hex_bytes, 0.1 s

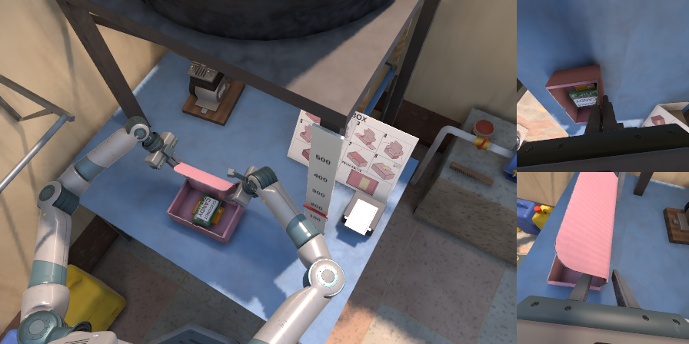R -189 1409 618, -48 85 23, 44 0 90, 44. L -355 1411 699, 48 85 -23, 43 0 90, 3. Base. Camera 1548, -6 89 44, 100 7 0

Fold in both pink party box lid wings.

8097F4809800800800EA5800800800800800800FEE800800800
